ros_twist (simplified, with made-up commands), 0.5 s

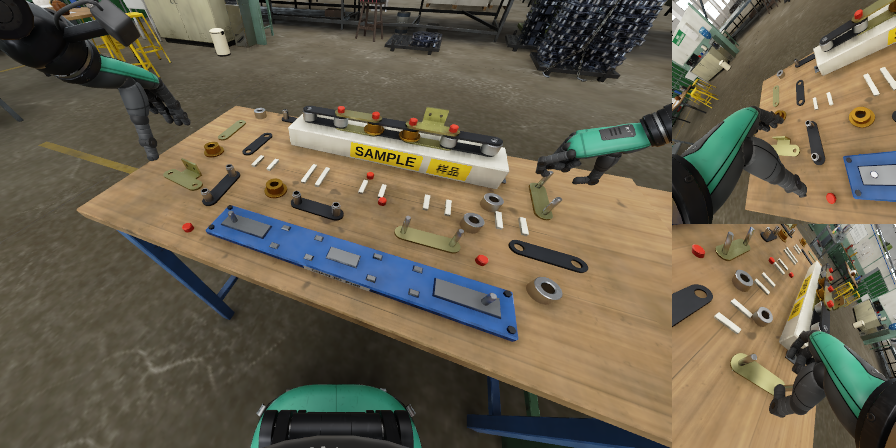R 562 -501 63, 14 -5 -99, 38 93 1, 29, tips 16 17 107, 16 78 107, 6 43 74, -10 40 66, -22 39 60. L 548 307 180, 1 1 -100, -100 0 -1, 96, tips 15 12 123, 21 -106 124, 4 -106 125, -13 -107 122, -28 -104 102. Base. Head 0 40. Camera 161 0 391, 64 0 -77, 0 -100 0

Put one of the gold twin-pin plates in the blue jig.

right_twist: {linear: {x: 0.002, y: -0.003, z: -0.046}, angular: {x: 0.00, y: 0.00, z: 0.00}}
right_gripper: {position: 0.029}
right_thumb: {thumb_x: 0.000, thumb_y: 0.000, thumb_z: 0.000}
right_index: {index_x: 0.000, index_y: 0.000, index_z: 0.000}
right_middle: {middle_x: 0.000, middle_y: 0.000, middle_z: 0.000}
right_ring: {ring_x: 0.000, ring_y: 0.000, ring_z: 0.000}
right_little: {little_x: 0.000, little_y: 0.000, little_z: 0.000}
left_twist: {linear: {x: 0.000, y: 0.000, z: 0.000}, angular: {x: 0.00, y: 0.00, z: 0.00}}
left_gripper: {position: 0.096}
left_thumb: {thumb_x: 0.000, thumb_y: 0.000, thumb_z: 0.000}
left_index: {index_x: 0.000, index_y: 0.000, index_z: 0.000}
left_middle: {middle_x: 0.000, middle_y: 0.000, middle_z: 0.000}
left_ring: {ring_x: 0.000, ring_y: 0.000, ring_z: 0.000}
left_little: {little_x: 0.000, little_y: 0.000, little_z: 0.000}
cmd_vel: {linear: {x: 0.000, y: 0.000}, angular: {z: 0.000}}
head: {pan: 0.00, tilt: 0.00}
